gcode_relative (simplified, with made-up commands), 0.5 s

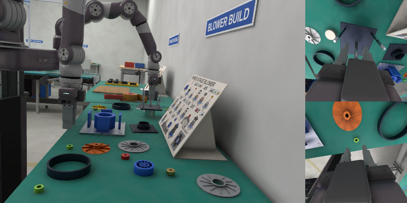R 314 -196 90, -1 0 -100, 29 -96 0, 38. L 466 383 112, 1 0 -100, 30 -95 1, 44. Base. Camera 714 -868 326, -18 97 -18, 97 20 9

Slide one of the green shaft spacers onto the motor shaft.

T2 G91 G1 X0.1 Y0.3 Z-0.5 A0.2 B0.5 C0.0 S0.2
